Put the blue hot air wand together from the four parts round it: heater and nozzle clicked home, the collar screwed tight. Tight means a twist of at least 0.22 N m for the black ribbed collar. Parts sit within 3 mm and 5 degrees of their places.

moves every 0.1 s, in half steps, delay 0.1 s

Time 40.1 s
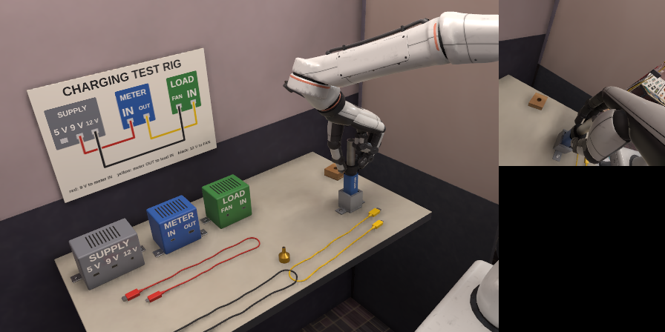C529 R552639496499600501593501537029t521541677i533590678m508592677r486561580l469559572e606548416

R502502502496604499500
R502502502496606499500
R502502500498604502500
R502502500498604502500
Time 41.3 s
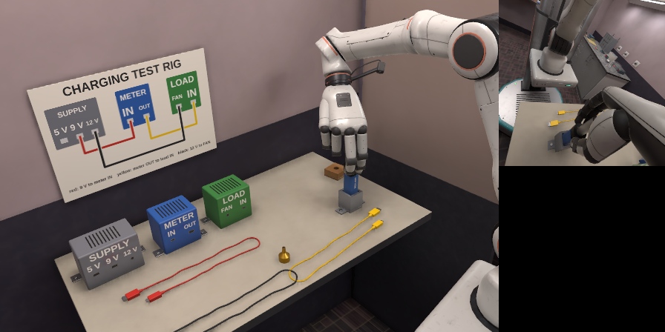C529 R553639496501600500494500400029t522541677i534590678m508592677r486561580l469559572e599556442

R502500500
R502500500500500502500
hold
Rt502514496i499492498m500493498
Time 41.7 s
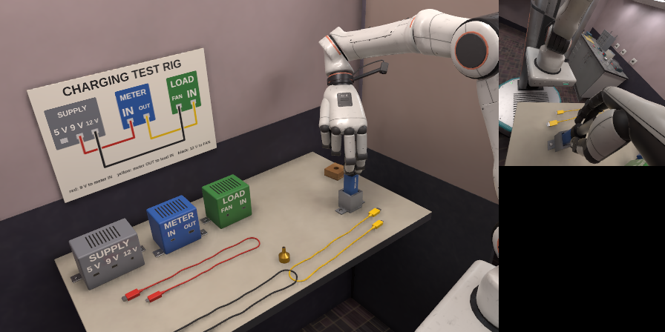C529 R553639496501600500493500400029t522541677i534590678m508592677r486561580l469559572e599556441

Rt501505499i500497499m500498499
R500502498500498502500t500499500i500501500m500501500
R500502498500494502500t500499500m500501500
R500502498500488500500t500498500i500502500m500502500
R500500498500472500500t500498500i500502500m500502500
R498500500500452502500t500495500i500505500m500505500r500499502l500499502
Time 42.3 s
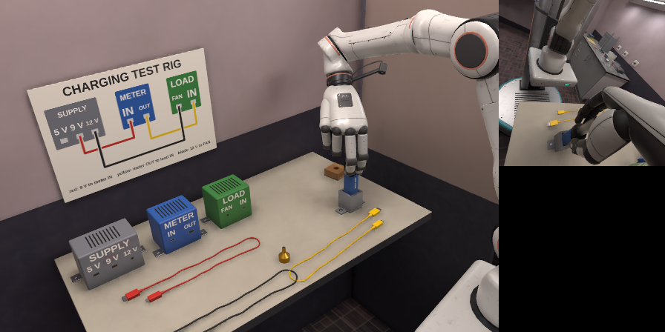C529 R553640496500600500500500400034t521538677i534593678m508594677r486561580l469559572e598556442

R498498500500432500500t500496500r500500505
R500500500500418500500m500502501r500498505l501497507
R498498500500408498500r500495506l501498505
R498498500500400498500i500501500r500496506l501497505
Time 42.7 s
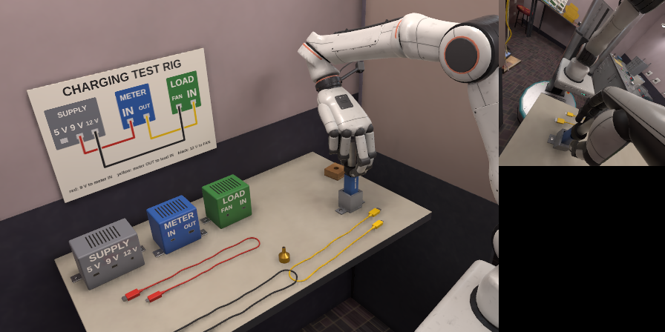C529 R553640496499600500551501414042t521534677i534597678m508598678r486559585l469557577e593557440

R498498498498398498500r500498505l501499506
R500498498498398498500
R500498498500396498500r500500503l501500503
R500496498502398498500l500500502
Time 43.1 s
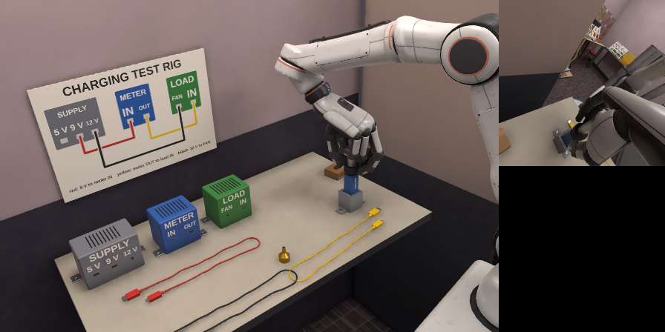C529 R553640496499600499593501464043t521534677i534598678m508598678r486556591l470555583e593554433

R500496498502396498500r500501502
R500496498500396498500r500501502
R500496498500398500500t500501500
R500498498500396500500
